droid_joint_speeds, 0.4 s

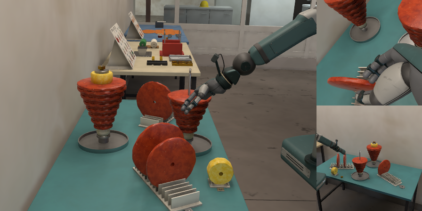R joints -75 4 122 8 93, 172 536 262, -42 73 -54, 88 18 -45, 27, tips 15 26 124, 21 68 125, 4 68 125. Torso joints 474. Base. Camera -987 856 665, 93 -18 -31, -18 -98 2

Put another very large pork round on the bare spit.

[-0.22, 0.27, -0.40, 0.11, -0.83, 0.71, 0.000, 0.000, 0.000, 0.000, 0.000, 0.000, 0.000, 0.000, 0.000, 0.000, 0.000, 0.000, 0.000]
